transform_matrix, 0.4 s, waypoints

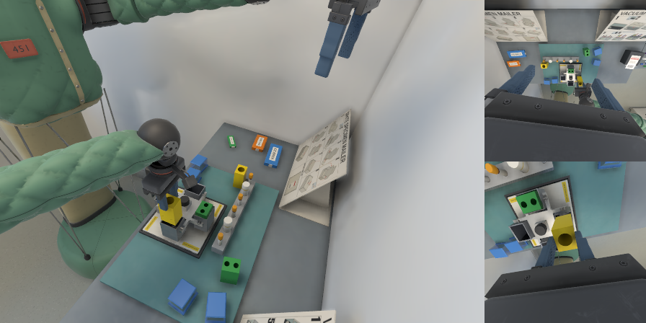R 658 -26 201, 0 0 -100, 22 -97 0, 37. L 912 158 609, 0 0 -100, 0 -100 0, 110. Base. Camera 1001 -279 740, -35 64 -68, 82 56 11
right matrix: 0.974 0.225 -0.001 0.658 0.225 -0.974 0.000 -0.026 -0.001 0.000 -1.000 0.201; gripper: 0.037
left matrix: 1.000 0.000 0.001 0.912 0.000 -1.000 -0.002 0.158 0.001 0.002 -1.000 0.609; gripper: 0.110
base: 0.000 0.000 0.000

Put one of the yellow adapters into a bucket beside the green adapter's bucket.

right matrix: 0.974 0.224 -0.001 0.656 0.224 -0.974 0.000 -0.025 -0.001 -0.001 -1.000 0.179; gripper: 0.031
left matrix: 1.000 0.000 0.000 0.912 0.000 -1.000 -0.003 0.158 0.000 0.003 -1.000 0.609
